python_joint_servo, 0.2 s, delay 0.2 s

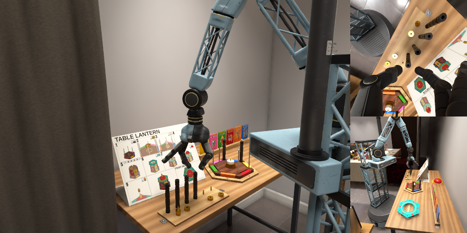R joints -54 28 -3 133 3 19 -5, 349 370 966, 1 0 -100, 58 82 1, 31, tips 0 -28 176, 30 125 157, 0 26 178, -30 124 157. Torso joints 602. Base. Camera -551 699 1377, 94 -26 -21, -27 -96 -2
arm.servo_j([-0.950, 0.488, -0.046, 2.313, 0.048, 0.333, -0.091])
arm.gripper.move(0.031)
arm.move_thumb(0.000, -0.028, 0.176)
arm.move_index(0.030, 0.125, 0.157)
arm.move_middle(0.000, 0.026, 0.178)
arm.move_ring(-0.030, 0.124, 0.157)
torso.move(0.602)
base.move(0.000, 0.000, 0.000)

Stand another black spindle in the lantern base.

arm.servo_j([-0.926, 0.562, -0.026, 2.306, 0.057, 0.271, -0.105])
arm.gripper.move(0.027)
arm.move_thumb(0.000, -0.025, 0.176)
arm.move_middle(0.000, 0.022, 0.178)
